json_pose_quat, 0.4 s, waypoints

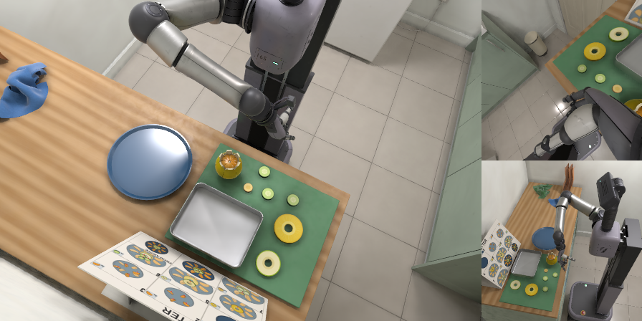R 241 142 198, -83 33 -45, 55 42 -72, 60, tips 13 -11 103, 13 88 104, 5 37 63, -8 34 55. Base. Camera 800 160 1016, -42 -11 -90, -44 89 10
{"arm": {"position": [0.241, 0.142, 0.198], "rotation": [0.507, -0.517, -0.675, 0.143], "gripper": 0.060, "thumb": [0.013, -0.011, 0.103], "index": [0.013, 0.088, 0.104], "middle": [0.005, 0.037, 0.063], "ring": [-0.008, 0.034, 0.055]}, "base": [0.000, 0.000, 0.000]}

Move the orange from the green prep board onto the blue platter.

{"arm": {"position": [0.278, 0.068, 0.127], "rotation": [0.189, -0.729, -0.618, 0.224], "thumb": [0.013, -0.010, 0.103], "index": [0.013, 0.089, 0.104], "ring": [-0.009, 0.034, 0.056]}}
